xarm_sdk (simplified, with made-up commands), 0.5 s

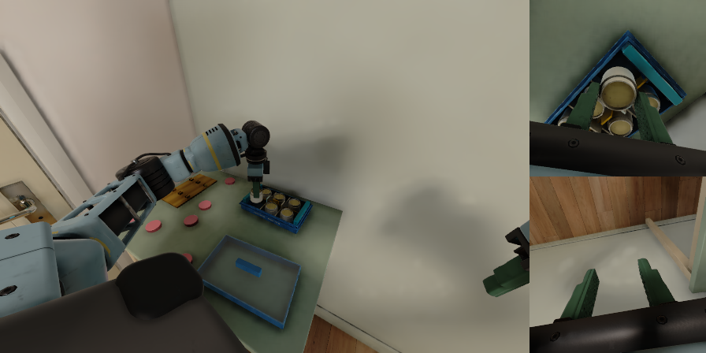R 496 -128 542, 14 4 -99, -24 97 0, 50. L 551 421 420, 0 0 -100, 77 63 0, 45. Base. Head 41 32. Camera 181 59 802, 64 56 -53, 66 -75 0
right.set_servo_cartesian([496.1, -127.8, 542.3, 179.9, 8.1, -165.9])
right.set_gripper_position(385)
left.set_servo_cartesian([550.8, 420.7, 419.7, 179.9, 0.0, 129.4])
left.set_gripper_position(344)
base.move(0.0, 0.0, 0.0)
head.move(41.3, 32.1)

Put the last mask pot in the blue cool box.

right.set_servo_cartesian([496.1, -127.5, 542.4, 179.9, 8.1, -165.9])
left.set_servo_cartesian([552.0, 421.3, 376.5, 179.9, 0.0, 129.4])
left.set_gripper_position(267)
base.move(0.2, 0.0, 0.0)
